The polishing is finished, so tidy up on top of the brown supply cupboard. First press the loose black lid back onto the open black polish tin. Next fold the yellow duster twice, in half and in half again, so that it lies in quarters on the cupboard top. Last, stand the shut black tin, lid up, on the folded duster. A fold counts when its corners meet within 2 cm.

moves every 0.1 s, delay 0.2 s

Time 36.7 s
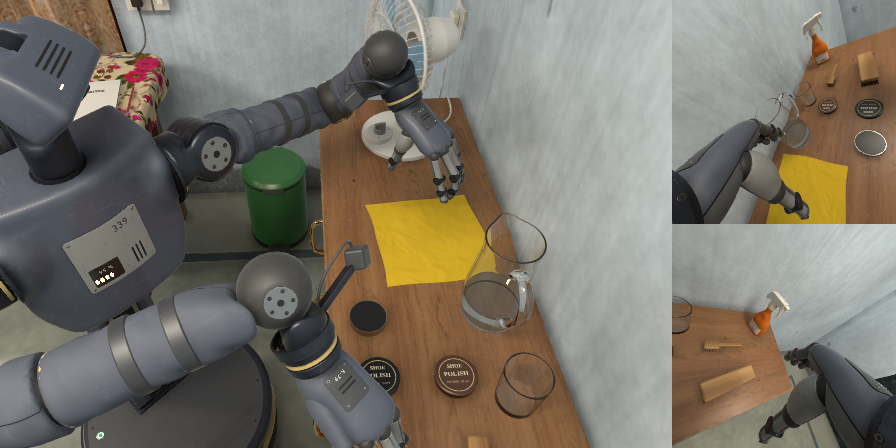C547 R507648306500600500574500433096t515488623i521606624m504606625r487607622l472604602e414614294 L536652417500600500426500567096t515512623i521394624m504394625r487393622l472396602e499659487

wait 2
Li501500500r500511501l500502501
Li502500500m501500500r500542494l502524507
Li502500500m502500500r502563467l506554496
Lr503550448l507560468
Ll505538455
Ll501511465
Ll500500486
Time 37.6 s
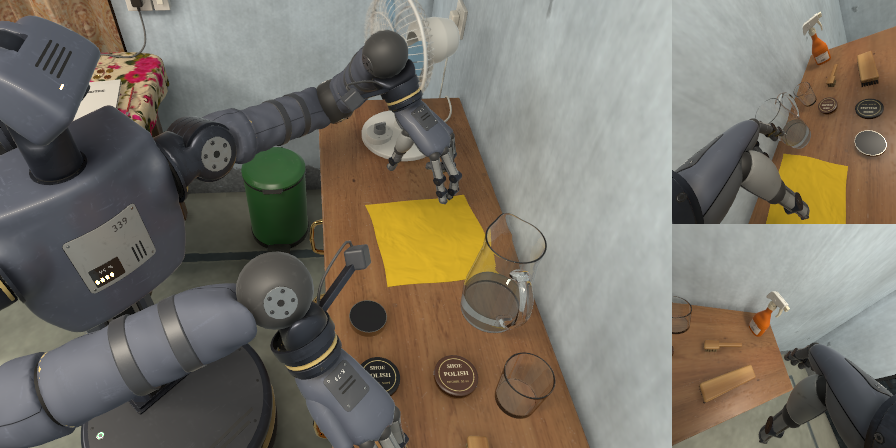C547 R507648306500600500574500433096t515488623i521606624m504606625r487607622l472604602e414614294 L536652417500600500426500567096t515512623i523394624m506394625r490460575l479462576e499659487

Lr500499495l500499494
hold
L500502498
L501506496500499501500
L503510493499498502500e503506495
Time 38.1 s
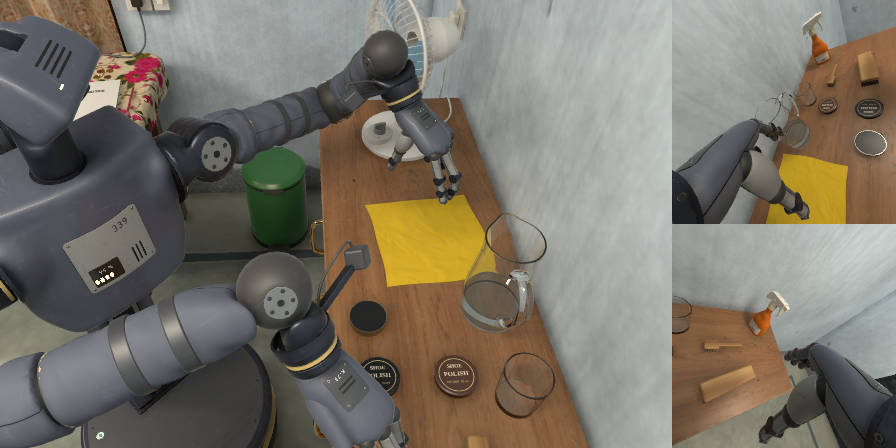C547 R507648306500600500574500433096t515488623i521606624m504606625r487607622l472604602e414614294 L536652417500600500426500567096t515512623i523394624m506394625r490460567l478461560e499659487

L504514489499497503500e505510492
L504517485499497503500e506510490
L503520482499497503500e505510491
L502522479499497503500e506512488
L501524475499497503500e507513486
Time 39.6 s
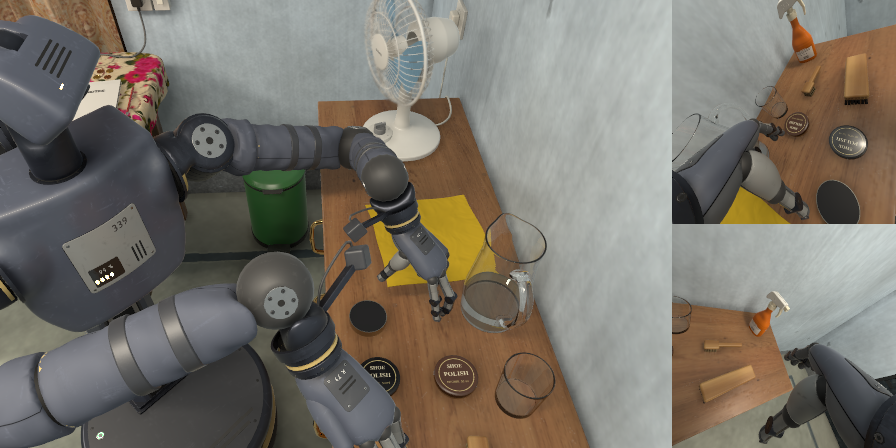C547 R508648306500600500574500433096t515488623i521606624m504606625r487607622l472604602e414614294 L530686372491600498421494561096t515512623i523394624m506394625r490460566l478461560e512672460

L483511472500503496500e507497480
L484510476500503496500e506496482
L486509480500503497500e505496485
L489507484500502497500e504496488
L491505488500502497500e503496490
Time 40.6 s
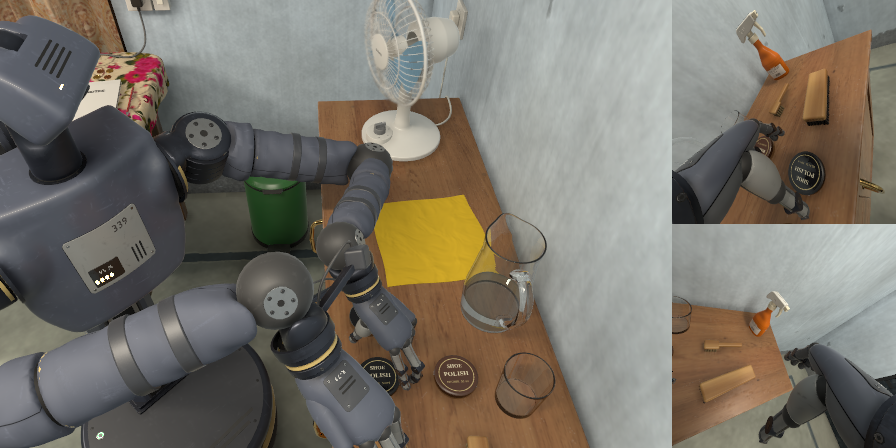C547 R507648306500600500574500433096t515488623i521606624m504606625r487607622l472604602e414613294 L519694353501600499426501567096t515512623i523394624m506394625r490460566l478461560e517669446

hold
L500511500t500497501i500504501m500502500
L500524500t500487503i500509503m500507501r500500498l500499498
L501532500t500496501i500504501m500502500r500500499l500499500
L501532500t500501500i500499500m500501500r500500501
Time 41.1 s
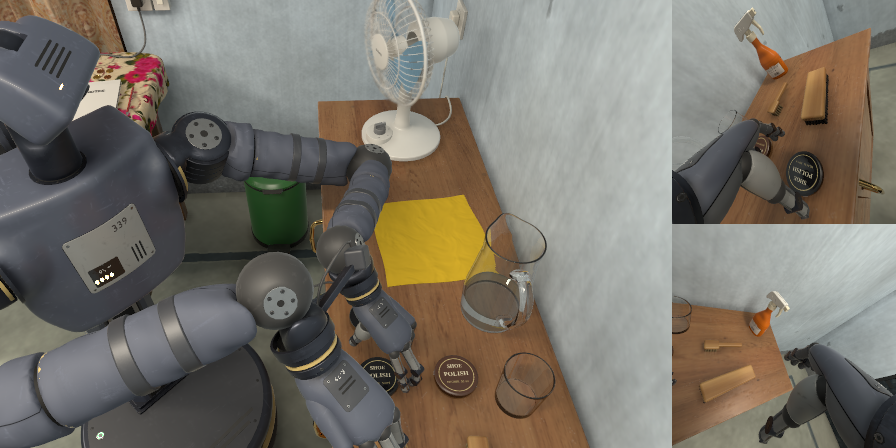C547 R507648306500600500574500433096t515488623i521606624m504606625r487607622l472604602e414614294 L519699353500600500426500567096t515508624i523399626m506396626r490460566l478461559e516671447

L500527500r500500501
L499519500
L500509500
hold
L500504500m501499500
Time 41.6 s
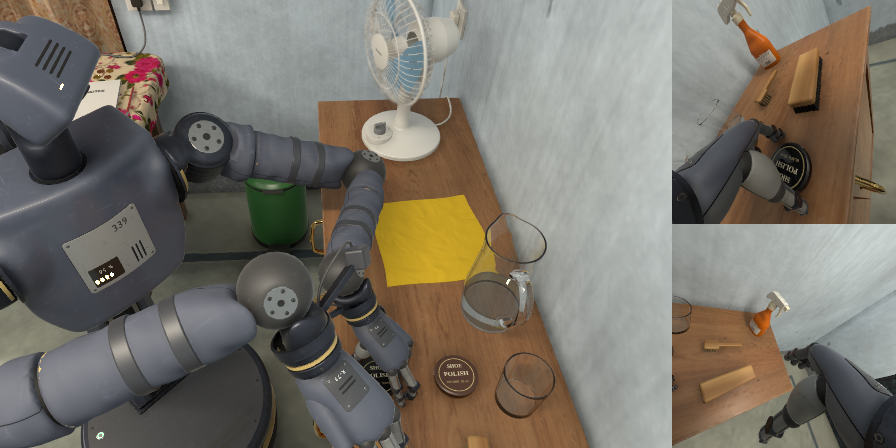C547 R507648306500600500574500433096t515488623i521606624m504606625r487607622l472604602e414613294 L519710353501600499426502567096t515509624i523398625m506398625r490460566l478460560e514676449

hold
Lt500495500i500502500m501504500
L499502501t500494501i500503500m500506501
L499500502t500494501i500503500
Lt500494501i501504500
Lt500495500i501504500m500505500
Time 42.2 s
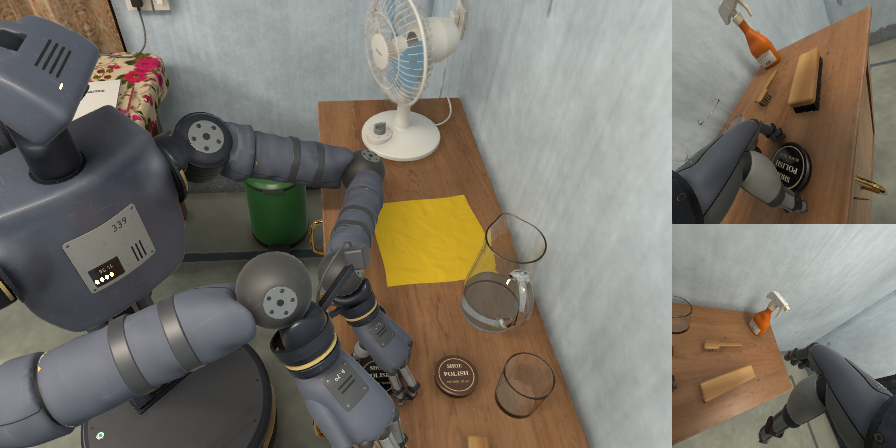C547 R507648306500600500574500433096t515488623i521606624m504606625r487607622l472604602e414614294 L519710353501600499426501567088t515504625i523401626m506401625r490460566l478460560e514676449

Li500504500m500505500
Lt500497500i500503500m500505500
Lt500495500i500504500m500505500
Lm500505500
Lt500495500i500503500m500505500
Lt500495500i500503500m500505500
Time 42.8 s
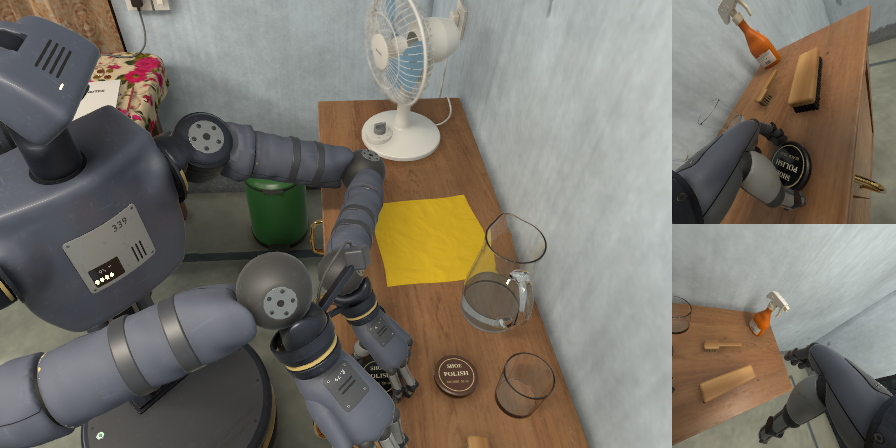C547 R507648306500600500574500433096t515488623i521606624m504606625r487607622l472604602e414614294 L519710353501600499426501567076t515499624i524409626m506407625r490460566l478460560e514676449

R500500500 Lt500495500i500503500m500505500
L500499500t500499500i500499500m500505500
L500491500t500496500i500501500m500502500
L499480502t500489500i499504500m500504500r500500498l501500498
L498470508t500481500i499508500m500507500r500500497e505484505
L498465517t501481500i499508500m500509499r500500497l501500497
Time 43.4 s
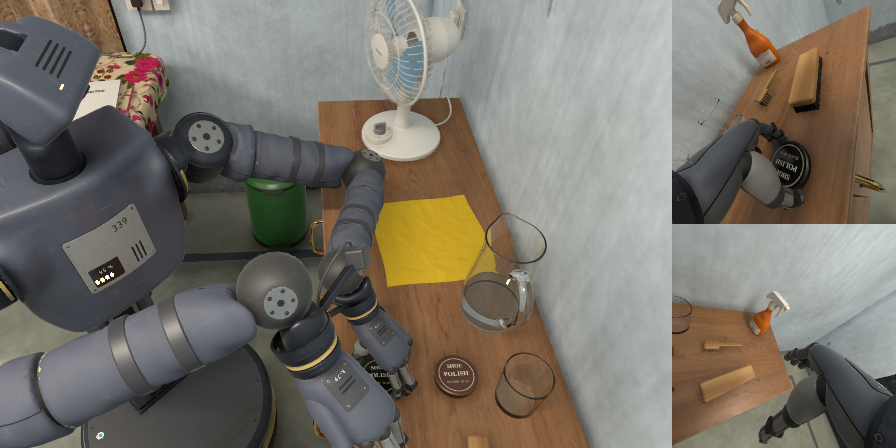C547 R508648306500600500574500433096t515488623i521606624m504606625r487607622l472604602e414613294 L519706353500600499426501567072t515497624i524410626m506410625r490460566l479460559e515674449

L497472531t501481499i500509500m500511499r500500497
L495481542r500500497l500500498
L494487548r500500497l500500498
L495490546i499509500r500500497l500500498
L496493535
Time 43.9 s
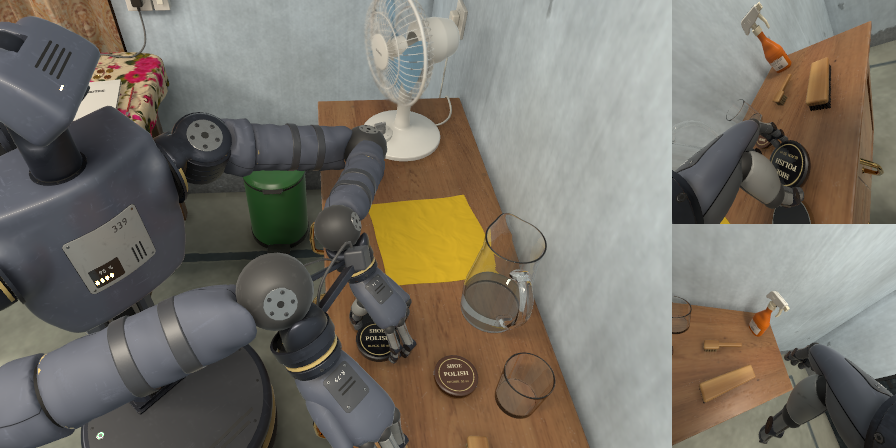C547 R508648306500600500574500433096t515488623i521606624m504606625r487607622l472604602e414614294 L517693371501600499426501567070t515495624i524411625m506410625r490460561l479460556e512663466

L497495523r500499497l500499498
L498497511
hold
L500500500r499499499l500499498
hold
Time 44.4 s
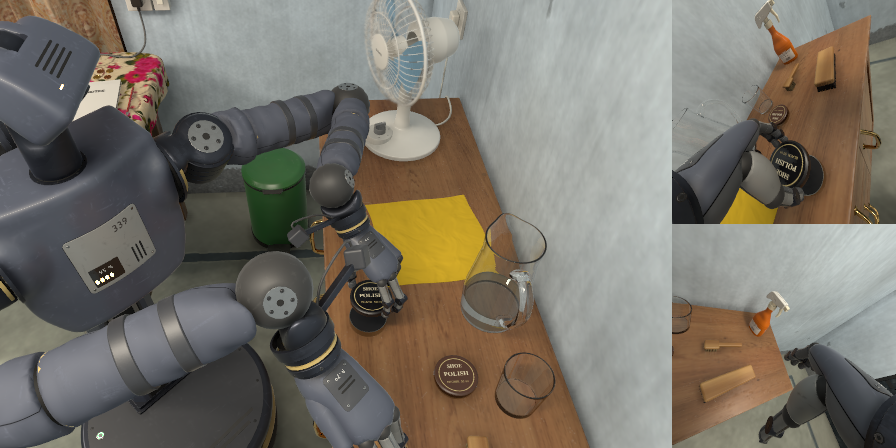C547 R507648306500600500574500433096t515488623i521606624m504606625r487607622l472604602e414614294 L516690383500600499426501567070t515496624i524411625m506410625r490459557l479459553e506656479

hold
Lr500499499
L500501500
R500501500e500497498 Le499494502
Re500495497 Le498490503
Re500494497 Le498489503
Re500493497 Le498490502
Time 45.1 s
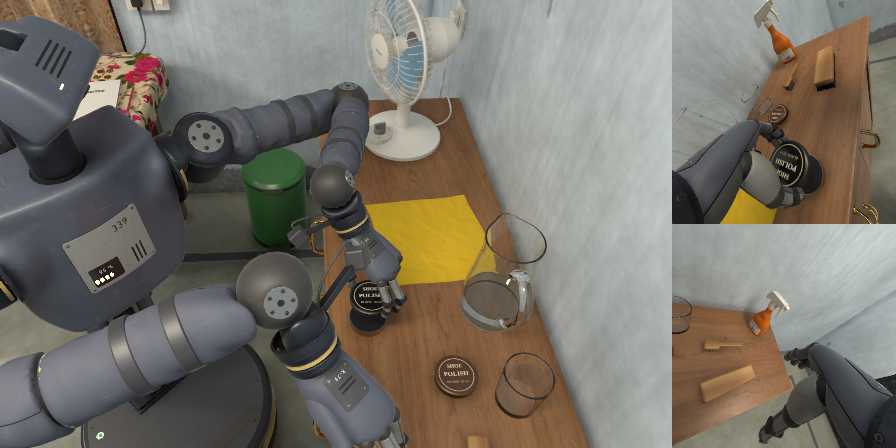C547 R508648306500600500574500433096t515488623i521606624m504606625r487607622l472604602e414612293 L516691383500600499426501567070t515496624i524411625m506410625r490458556l478458551e506654480

Re500492497 L500501500e498488502
Re500491496 Le498486502
Re500490496 Le498485502
Re500489496 Le498484501
Re500489496 Le499484501
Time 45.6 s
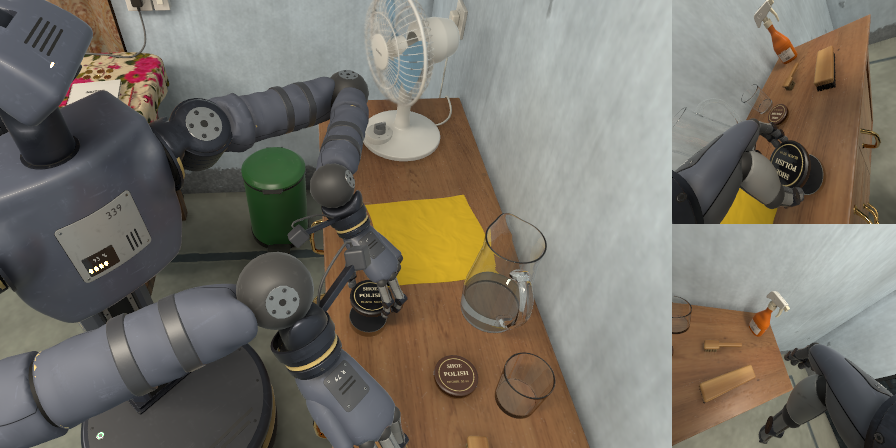C547 R508648306500600500574500433096t515488623i521606624m504606625r487607622l472604602e414608291 L516691383500600499426501567070t515496624i524411625m506410625r490458556l478458551e505647480

Re500489496 Le499484501
Re501489497 Le499485500
Re501489497 Le499485500
Re501489497 Le499485500
Re501488497 Le499485499
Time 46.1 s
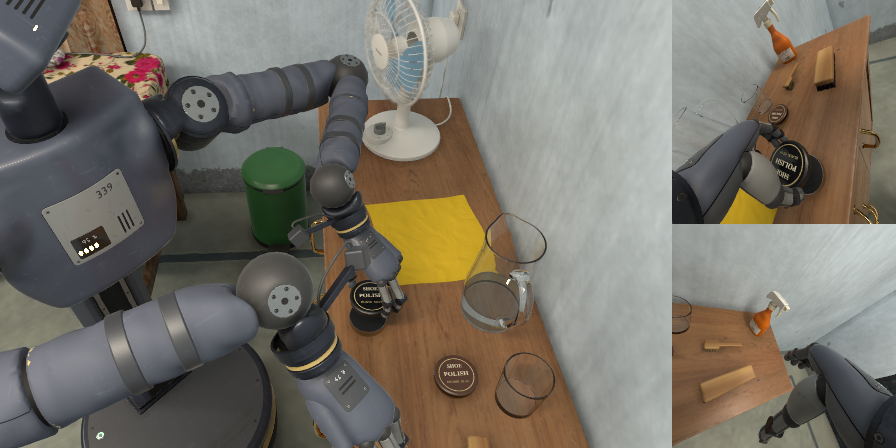C547 R507648306500600500574500433096t515488623i521606624m504606625r487607622l472604602e415601289 L516691383500600500426501567070t515496624i524411625m506410625r490458556l478458551e505638480

Re501488498 Le499486499
Re501489498 Le499487499
Re501491498 Le499488499
Re501492499 L500499500e500490499
R500499500e501493499 Le500492499
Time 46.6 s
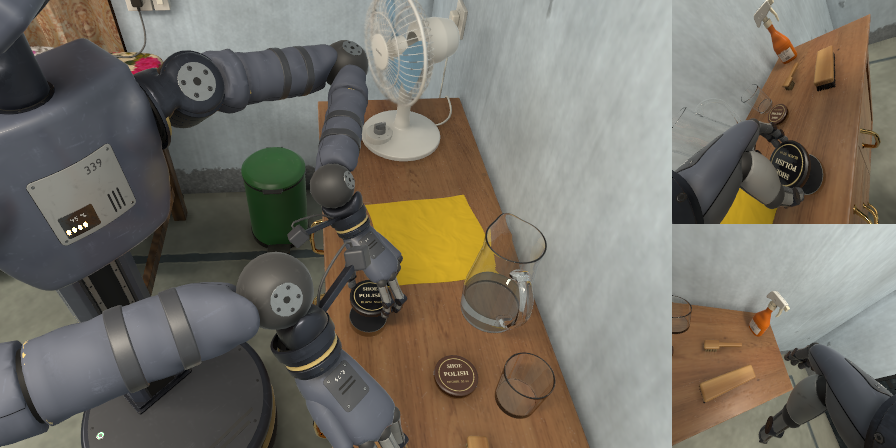C547 R507648306500600500574500433096t515488623i521606624m504606625r487607622l472604602e415595288 L516691383500600500426501567070t515496624i524411625m506410625r490458556l478458551e504631480

Re500495499
Re500495499 Le500494500
L499499500
hold
L500499500
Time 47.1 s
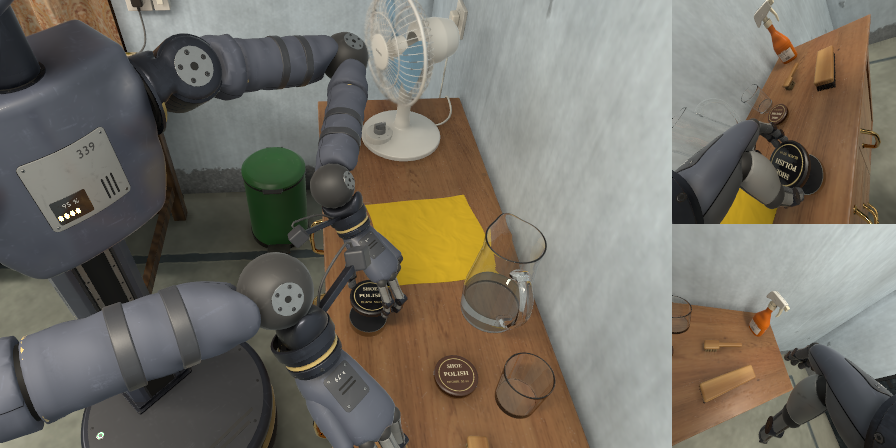C547 R508648306500600500574500433096t515488623i521606624m504606625r487607622l472604602e416593288 L516691383500600499426501567070t515496624i524411625m506410625r490458556l478458551e504627479

hold
hold
hold
L499505501498500497500
L498511503496500495500
L496518505494500493500
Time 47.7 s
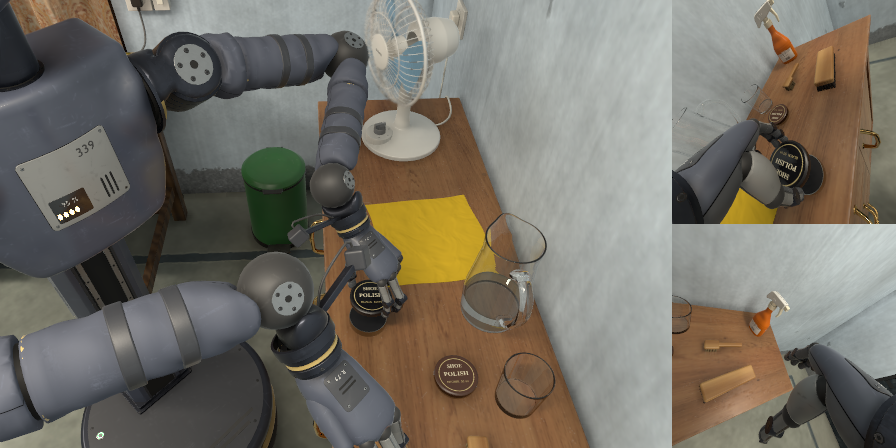C547 R508648306500600500574500433096t515488623i521606624m504606625r487607622l472604602e416593288 L516691383502600498426503567070t515496624i524411625m506410625r490458556l478458551e504628480

L495522505492500492500
L495520504493500493500
L496515503495500495500
L498513501498500497500
L499512500
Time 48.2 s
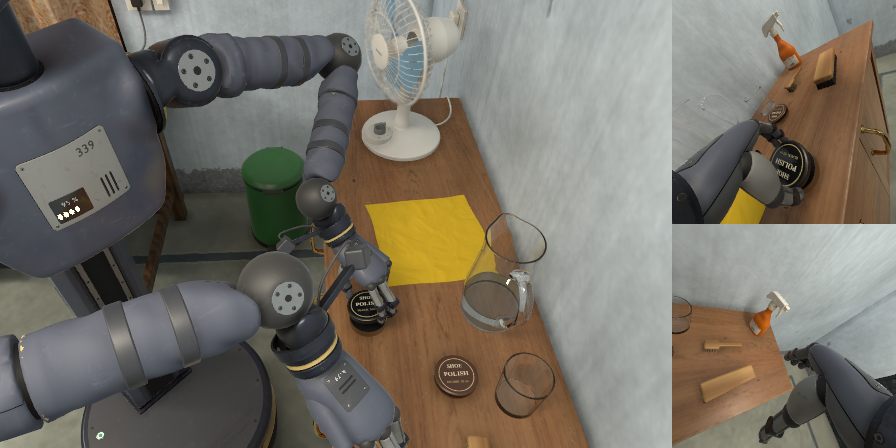C547 R508648306500600500574500433096t515488623i521606624m504606625r487607622l472604602e416593288 L514701385514598487427519566070t515496624i524411625m506410625r490458556l478458551e501631483

L501507499
L502502498
L503500497t502481499
L503500497
L503501497503500504500
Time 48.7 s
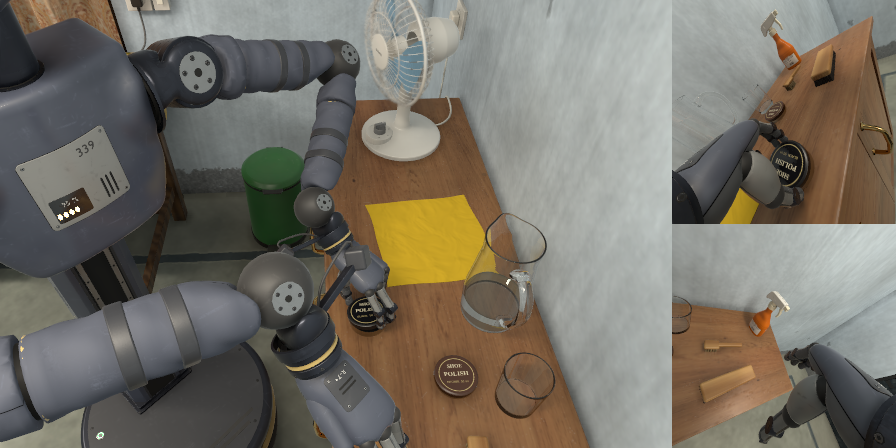C547 R508648306500600500574500433096t515488623i521606624m504606625r487607622l472604602e416593288 L515705384515598487427520566070t515496624i524411625m506410625r490458556l478458551e500633481

L504502497507500508500
L504503497508500509500
L503503497508500508500
L501503498505501505500
L500502500
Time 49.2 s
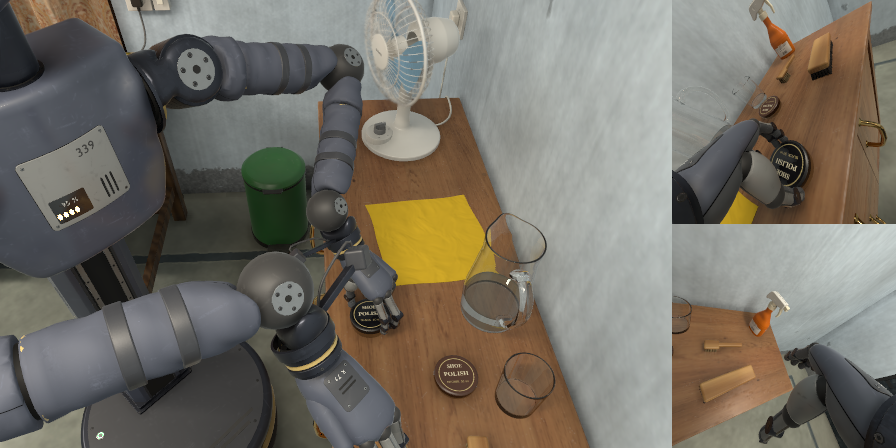C547 R508648306500600500574500433096t515488623i521606624m504606625r487607622l472604602e416593288 L516706383503600498426504567070t516496624i524411625m506410625r490458556l478458551e503634478

L499501501
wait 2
Lt500481499
Lt500485500i499507500m500508499
Lt500495500i500502500m500503500
L500500500t500501500i500499500m500499500
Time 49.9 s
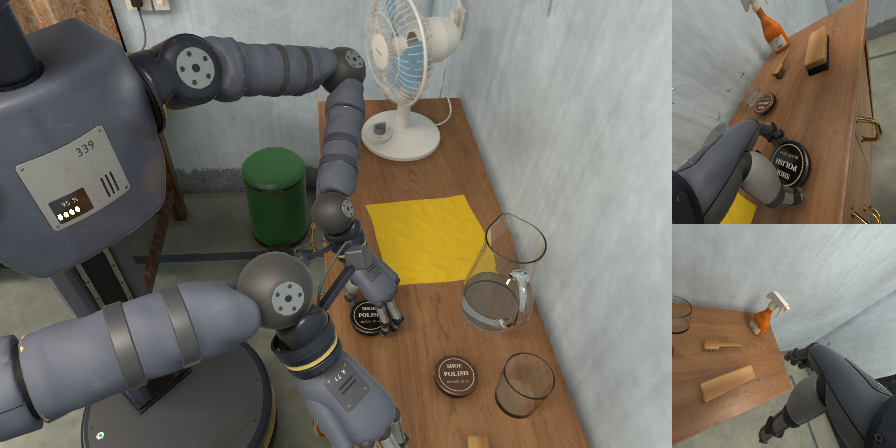C547 R508648306500600500574500433096t515488623i521606624m504606625r487607622l472604602e416593288 L516707383501600499426502567071t516496624i524411625m506410625r490458556l478458551e503634477

Lt500502500i500498500m500498500
Lt500503500i500497500m500497500
Lt500504500i500496500m500496500
Lt500506500i500494500m500494500r500500503l500501501
Lm500496500r500501504l501502505
Lt499502500r500500505l500501504
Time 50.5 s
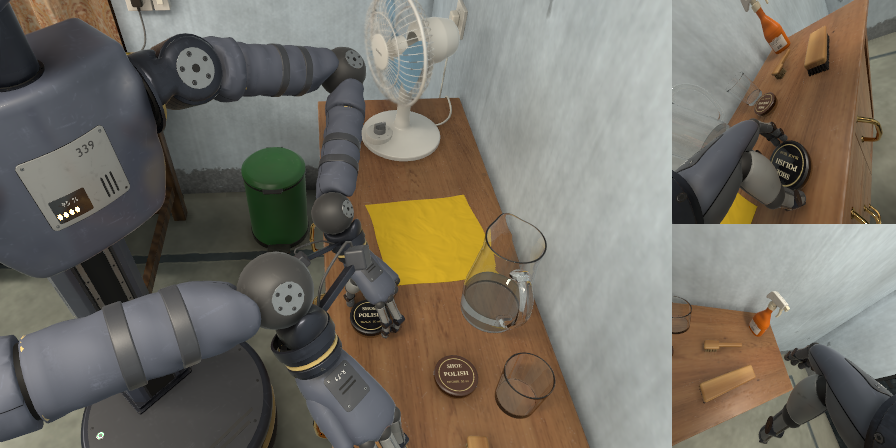C547 R508648306500600500574500433096t515488623i521606624m504606625r487607622l472604602e416593288 L516707383501600499426502567084t516503624i524404625m506404625r490458558l478459552e503634477

Lr500500504l500501503
Lr500500503l500500502
hold
Lr500500502l501500502
L499494500
L499488500l500500502
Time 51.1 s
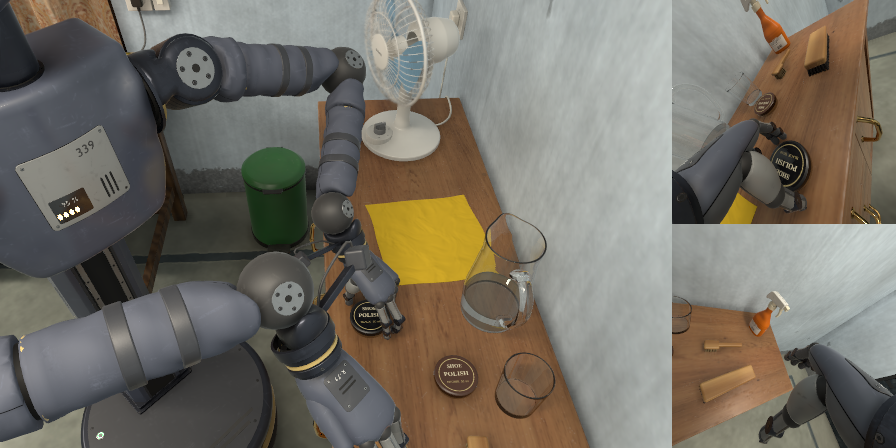C547 R508648306500600500574500433096t515488623i521606624m504606625r487607622l472604602e416593288 L516707383501600499426502567086t515504624i524403625m506403625r490458563l478460557e503635477

L500485500r500501501
L501484500
L500488500r500501501
L500495500r500501501
L500498500l501501501
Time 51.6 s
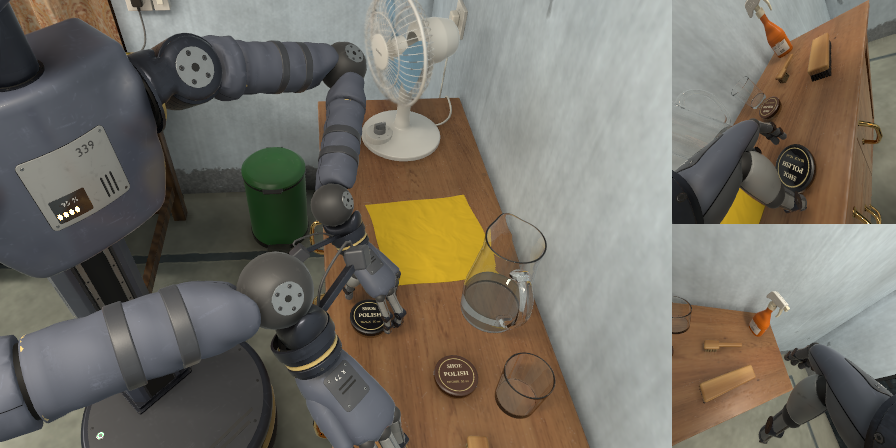C547 R507648306500600500574500433096t515488623i521606624m504606625r487607622l472604602e416593288 L516700383502600499426502567086t515504624i524403625m506403625r490459565l478460559e504631478

hold
hold
hold
Lt500490500i500508500m500509500
Lt500487500i500512500m500512500
Lt500487500i500512500m500512500
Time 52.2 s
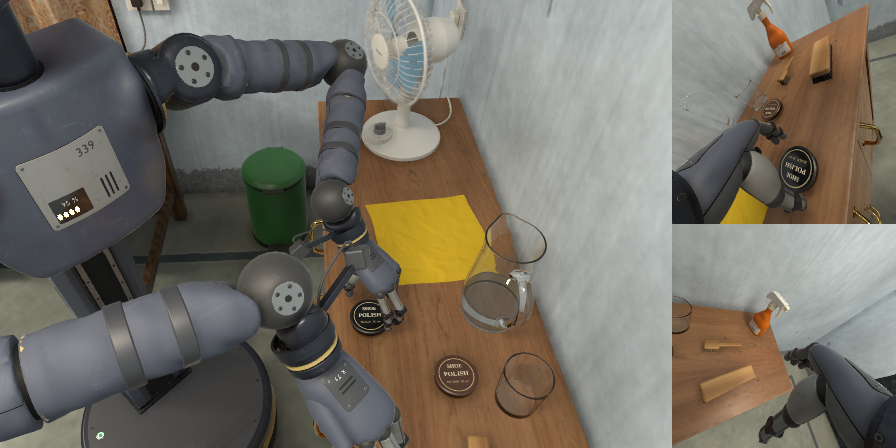C547 R508648306500600500574500433096t515488623i521606624m504606625r487607622l472604602e416593288 L516700383501600499426502567076t515499624i524408626m506408625r490460566l479461560e504631478

Lt500488500i500511500m500512500
Lt500495500i500502500m500502500
Lt501480498i499509499m500509498r500500498l500499498
Lt500497500i500505500m500504500r499500500l500499500
Lt500501500i500501500m500501500r500500501
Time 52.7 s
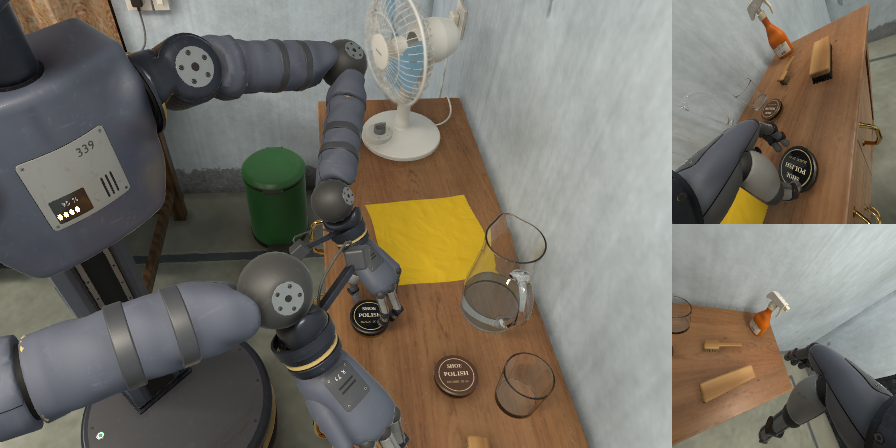C547 R508648306500600500574500433096t515488623i521606624m504606625r487607622l472604602e416593288 L516700383501600499426502567042t516479624i524422625m506422624r490460565l479461559e504631478

Lt499505501i500501500m500500501r500500501l500500501
Li500501500
L500503500
L501509500501500501500
L501512500
